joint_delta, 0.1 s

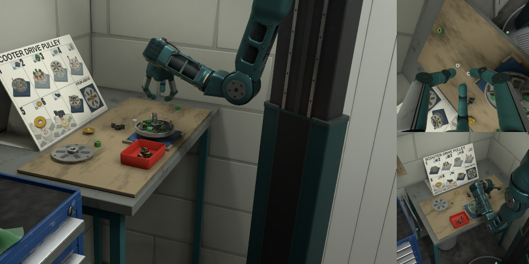R joints 66 6 104 -61 -82 -112, 95 -419 126, -30 -33 -89, 70 57 -44, 32, tips 0 -24 152, 21 12 152, -21 12 152. Torso joints 845. Base. Camera 1057 730 594, -66 -66 -37, -72 69 6

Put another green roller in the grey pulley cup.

R555455425381679607499t500500500i500500500m500500500 B500500500
